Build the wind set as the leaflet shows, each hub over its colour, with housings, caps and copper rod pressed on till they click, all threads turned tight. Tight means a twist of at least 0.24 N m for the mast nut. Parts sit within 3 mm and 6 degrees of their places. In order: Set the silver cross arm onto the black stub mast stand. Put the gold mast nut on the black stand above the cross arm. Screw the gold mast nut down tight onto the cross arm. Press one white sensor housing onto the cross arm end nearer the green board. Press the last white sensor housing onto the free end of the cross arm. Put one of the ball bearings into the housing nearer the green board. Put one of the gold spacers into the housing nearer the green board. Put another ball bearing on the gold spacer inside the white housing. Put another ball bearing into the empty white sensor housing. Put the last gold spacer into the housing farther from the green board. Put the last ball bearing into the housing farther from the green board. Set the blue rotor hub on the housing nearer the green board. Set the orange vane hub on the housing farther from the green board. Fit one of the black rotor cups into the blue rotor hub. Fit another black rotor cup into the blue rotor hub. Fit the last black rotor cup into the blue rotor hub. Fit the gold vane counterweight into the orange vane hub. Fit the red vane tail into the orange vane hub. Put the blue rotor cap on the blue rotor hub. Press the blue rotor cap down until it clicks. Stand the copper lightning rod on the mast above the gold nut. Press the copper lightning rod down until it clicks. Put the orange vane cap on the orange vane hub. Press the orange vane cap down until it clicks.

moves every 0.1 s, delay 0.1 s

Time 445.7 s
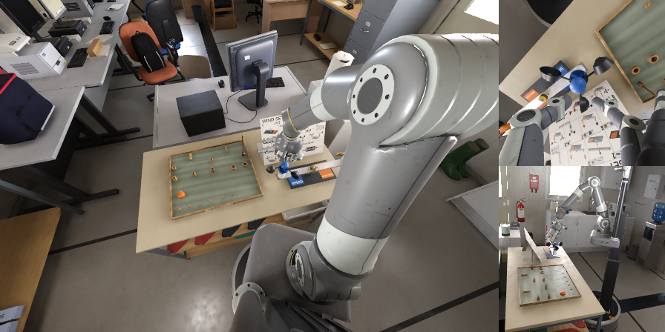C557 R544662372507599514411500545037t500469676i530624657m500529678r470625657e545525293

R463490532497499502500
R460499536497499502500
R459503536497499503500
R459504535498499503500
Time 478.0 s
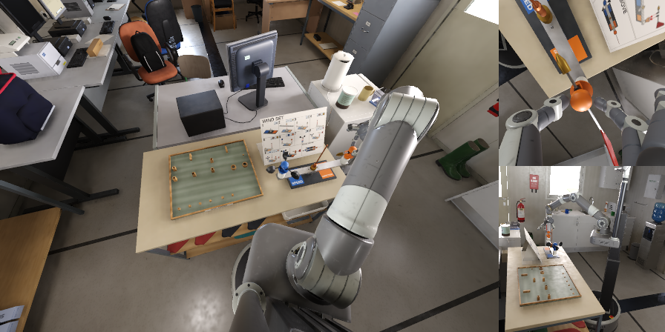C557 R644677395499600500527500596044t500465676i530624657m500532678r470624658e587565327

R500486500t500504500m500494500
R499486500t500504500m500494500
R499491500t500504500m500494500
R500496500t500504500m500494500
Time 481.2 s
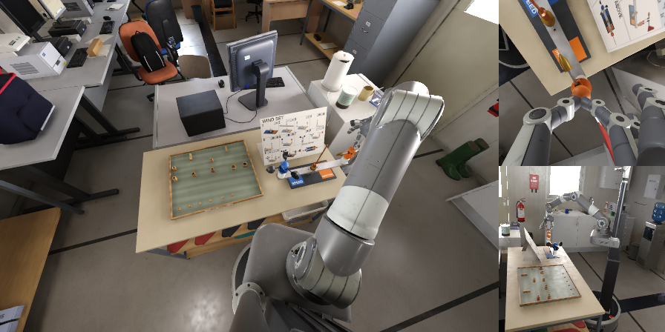C557 R644671396499600500527500596000t500487675i530596676m500506677r470597676e587562326

R499490500t500484501i500516491m500517501r500515491
R499479498t500474501i500522487m500535502r500521488
R497469494t500468500i500524484m500538501r500519488
R490466485t500475500i500516488r500515488
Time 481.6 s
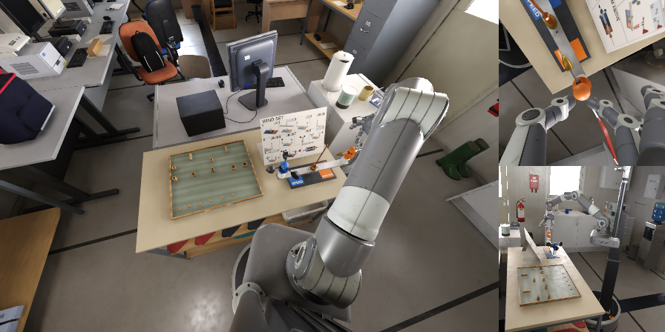C557 R643665395499600500527500596032t500472677i530612667m500527679r470613666e586560324

R481469473t500485499r500507494
R475474465r500505496
R473477461499500500500r500505496
R475481463r500504496
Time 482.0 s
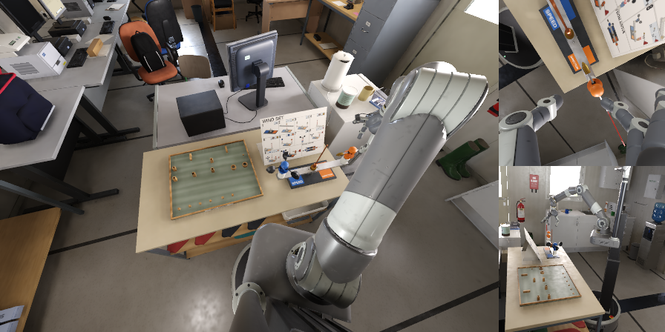C557 R635652383500600501527499596069t500453676i530624657m500545678r470622660e579545314

R478485467
R484489475r500502498
R490493484r500503497
R495497493
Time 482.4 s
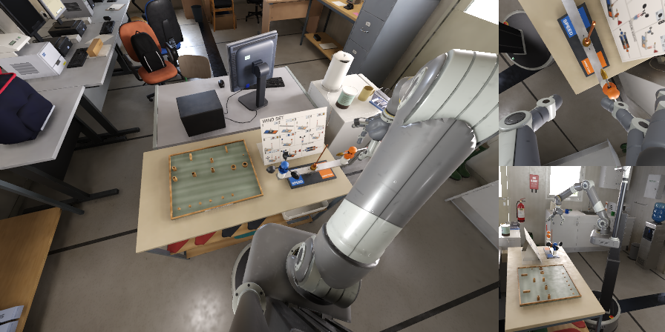C557 R626645370500600501527499596070t500452676i530624657m500546678r470621660e571533302

Rr500505496
hold
Rr500503497
hold
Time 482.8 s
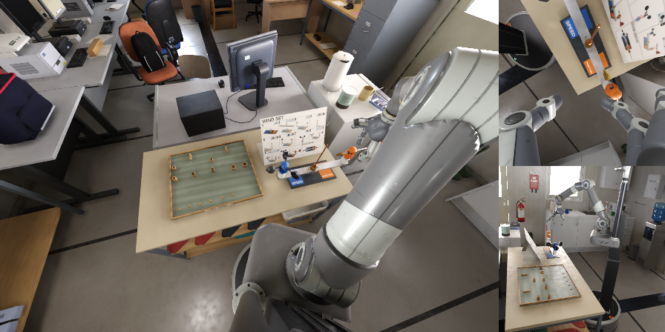C557 R625645369500600500527500596070t500452676i530624657m500546678r470625657e569532300

hold
hold
hold
hold
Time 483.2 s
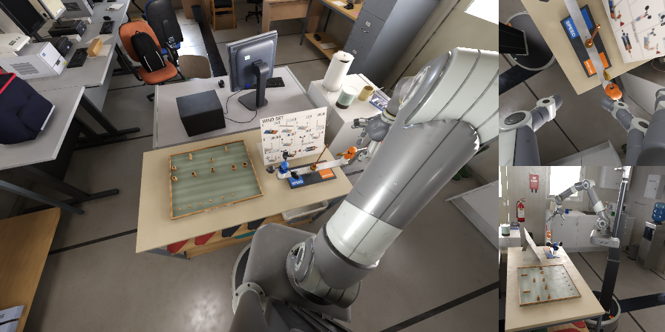C557 R625645369500600500527500596070t500452676i530624657m500546678r470625657e570532300

hold
hold
hold
hold
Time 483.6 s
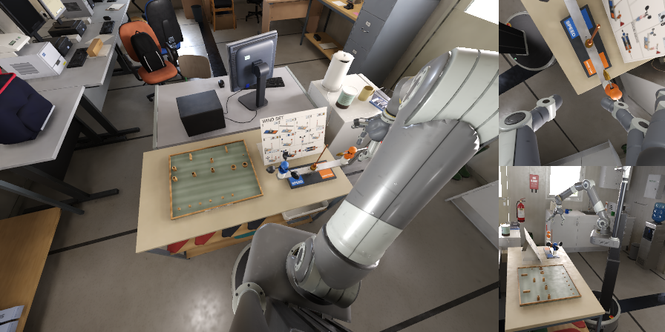C557 R625645369500600500527500596070t500452676i530624657m500546678r470625657e570532300

done
